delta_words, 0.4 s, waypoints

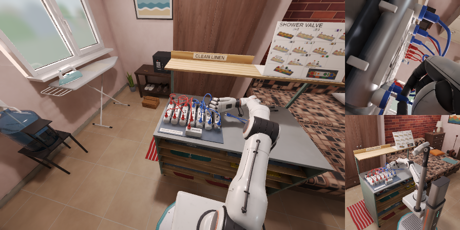R 289 573 736, -58 28 76, -80 -2 -61, 0, tips 23 52 153, 26 80 156, 9 64 89, -14 61 79, -32 59 72. Base. Head 14 43. Camera 1541, 0 69 73, 100 0 0

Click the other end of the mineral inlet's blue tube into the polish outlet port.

R right 2 down 5 near 2 tipaway 0t505523488i505477486m500500500r500500500l500500500 B500500500
